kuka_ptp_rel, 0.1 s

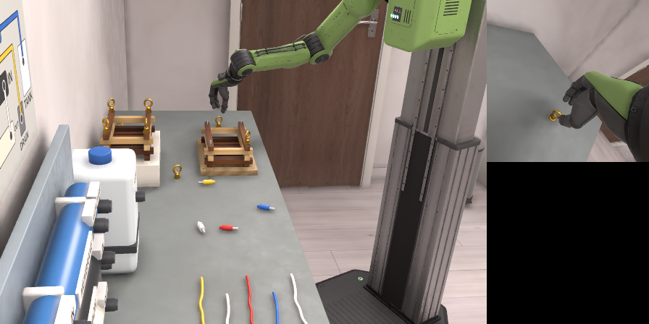R joints 0 40 89 -88 87, 398 -524 78, -2 -6 -100, 5 -100 5, 30, tips 15 24 124, 23 69 126, 7 70 126, -10 40 66. Torso joints 871. Base. Camera 1349 1129 784, -49 -76 -43, -85 52 5

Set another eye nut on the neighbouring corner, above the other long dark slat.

PTP_REL {A1 -0.34, A2 -0.21, A3 -0.72, A4 1.42, A5 -0.05}
